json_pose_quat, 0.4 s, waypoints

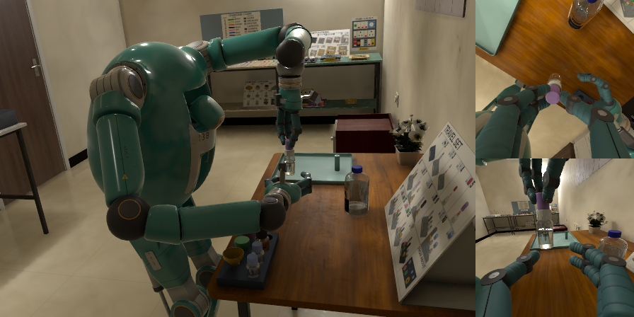R 407 -69 143, 1 100 -6, 100 -1 0, 44, tips 0 -31 145, 12 30 147, -12 30 146. L 393 -15 235, -5 0 -100, 59 -81 -3, 11, tips 0 14 145, 12 -14 146, -12 -13 146. Base. Camera 627 -1092 587, -32 88 -34, 95 31 -8
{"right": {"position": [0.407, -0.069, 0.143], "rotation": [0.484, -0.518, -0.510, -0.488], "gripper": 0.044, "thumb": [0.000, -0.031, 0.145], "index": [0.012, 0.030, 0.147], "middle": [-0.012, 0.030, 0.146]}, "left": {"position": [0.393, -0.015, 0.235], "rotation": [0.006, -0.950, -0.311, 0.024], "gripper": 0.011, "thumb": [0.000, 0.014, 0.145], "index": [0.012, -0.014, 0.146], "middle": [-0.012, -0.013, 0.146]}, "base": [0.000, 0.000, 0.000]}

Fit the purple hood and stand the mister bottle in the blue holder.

{"right": {"position": [0.469, -0.175, 0.145], "gripper": 0.045, "thumb": [0.000, -0.032, 0.145], "index": [0.012, 0.031, 0.147]}, "left": {"position": [0.369, -0.116, 0.195], "rotation": [0.012, -0.959, -0.284, 0.015], "gripper": 0.000, "thumb": [0.000, -0.005, 0.136], "index": [0.012, 0.002, 0.139], "middle": [-0.012, 0.002, 0.140]}}
